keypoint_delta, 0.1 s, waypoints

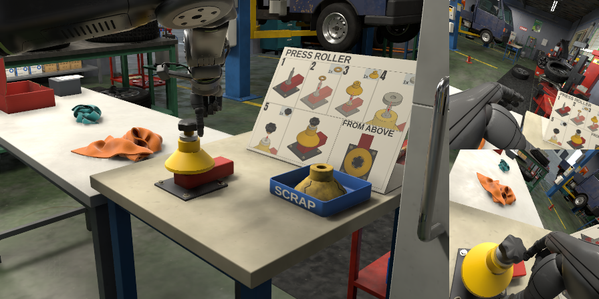R -54 279 969, 0 100 0, -2 0 100, 38, tips 12 4 105, 13 72 106, 5 37 62, -9 34 55, -18 33 50. L -313 53 1189, 84 47 -28, -33 3 -94, 81, tips 13 10 103, 18 -89 104, 3 -89 105, -11 -90 102, -24 -88 86. Base. Camera 427, 0 32 95, 100 1 0

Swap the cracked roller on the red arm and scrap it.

R470500528499499493500500502t501500500i500504500m500500500r500500499l500500500 L499500501 B500500500
